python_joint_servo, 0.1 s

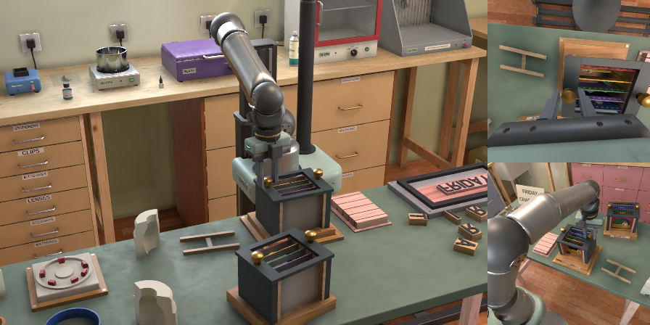R joints 88 27 79 105 -28 72 -11, 435 -206 175, 0 0 -100, -17 99 0, 32. Torso joints 444. Base. Camera 1774 -791 934, -84 33 -44, 37 93 -1
arm.servo_j([1.542, 0.475, 1.374, 1.827, -0.490, 1.251, -0.198])
arm.gripper.move(0.032)
torso.move(0.444)
base.move(0.000, 0.000, 0.000)

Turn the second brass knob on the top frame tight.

arm.servo_j([1.570, 0.578, 1.482, 1.827, -0.596, 1.307, -0.581])
